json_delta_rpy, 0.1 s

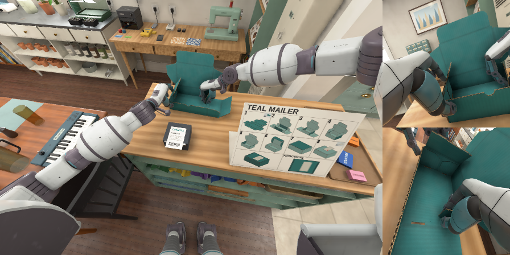R 734 -95 22, -1 0 -100, 56 83 0, 0, tips 23 47 152, 30 66 153, 6 67 153. L 696 112 88, 52 -32 -79, -84 0 -55, 43, tips 21 -14 154, 21 -100 155, 9 -54 91. Base. Head 0 56. Camera 106 0 647, 56 0 -83, 0 -100 0

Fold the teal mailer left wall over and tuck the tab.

{"left": {"position": {"x": 0.7, "y": -2.8, "z": 0.2}, "rotation": {"roll": 1.3, "pitch": 0.9, "yaw": -1.6}, "grip": 0.35}}
